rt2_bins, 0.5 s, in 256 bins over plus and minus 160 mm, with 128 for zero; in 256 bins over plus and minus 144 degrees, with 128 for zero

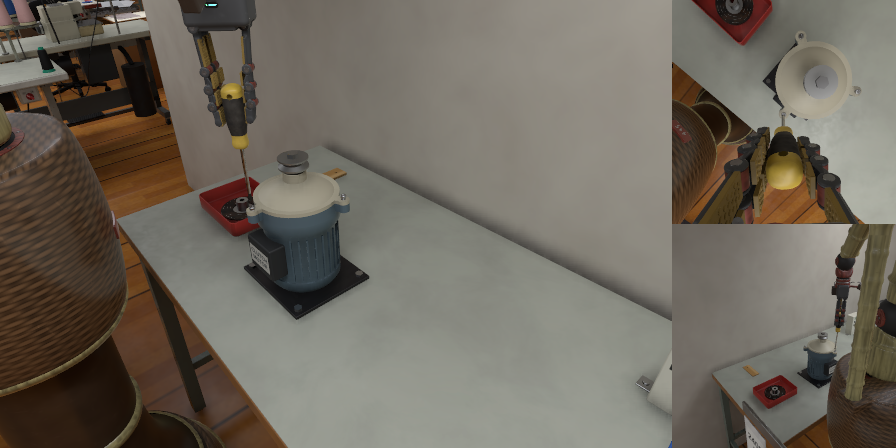R 426 -104 379, -1 0 -100, 84 -54 0, 31. Base. Camera 278 -806 623, 33 76 -55, 90 -43 -5

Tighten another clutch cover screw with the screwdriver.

0 129 129 129 128 128 161 255 128 128 128
